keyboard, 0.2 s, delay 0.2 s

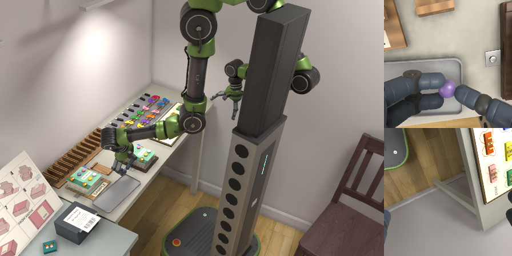R 242 990 1547, -32 91 26, -71 -41 57, 126, tips 0 -75 146, 12 74 147, -12 74 147. L -211 1129 1182, 0 100 0, 65 0 76, 9, tips 0 15 129, 12 -11 131, -12 -11 131. Base. Camera 1179, 5 59 81, 100 -8 0

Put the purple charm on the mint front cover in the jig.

L> d4 r3 w20 e8 x3
